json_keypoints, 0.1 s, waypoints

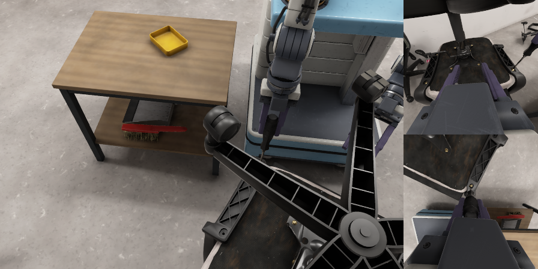R 654 -253 663, 12 -2 -99, -4 -100 2, 27. L 679 -38 650, 79 -45 -42, -49 -87 0, 50. Camera 1136 -346 1288, -58 -9 -81, -14 99 -1
{"right": {"points": [638.8, -250.3, 781.8, 654.6, -229.4, 662.3, 652.7, -276.5, 663.1]}, "left": {"points": [583.7, 15.1, 700.1, 661.6, -69.0, 650.2, 696.0, -8.0, 650.3]}}

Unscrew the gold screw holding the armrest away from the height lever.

{"right": {"points": [637.7, -250.6, 781.7, 656.9, -243.8, 663.1, 649.1, -262.3, 662.4]}, "left": {"points": [584.4, 15.7, 699.7, 662.1, -68.6, 649.9, 696.6, -7.7, 649.9]}}
